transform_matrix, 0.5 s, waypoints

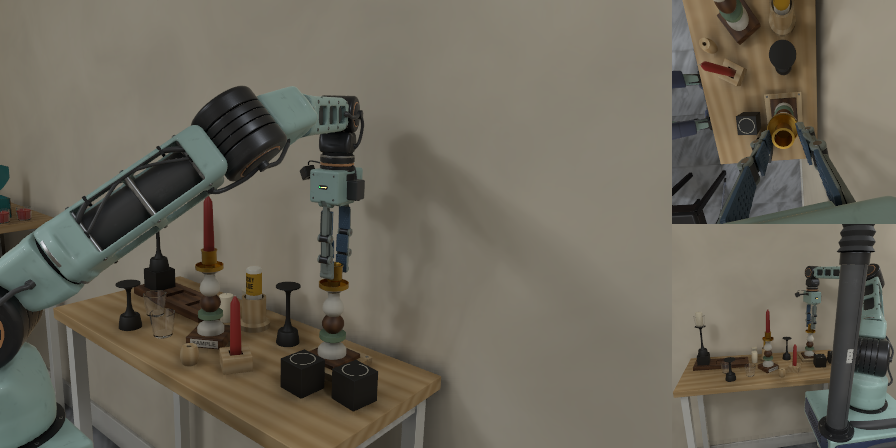R 617 -12 206, -1 -1 -100, 98 20 -1, 43. Base. Camera -158 -708 517, 73 65 -22, 67 -74 3
matrix: -0.203 0.979 -0.007 0.617 0.979 0.203 -0.009 -0.012 -0.008 -0.009 -1.000 0.206; gripper: 0.043
base: 0.000 0.000 0.000

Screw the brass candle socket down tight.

matrix: -0.915 0.403 -0.002 0.617 0.403 0.915 -0.011 -0.011 -0.002 -0.011 -1.000 0.206
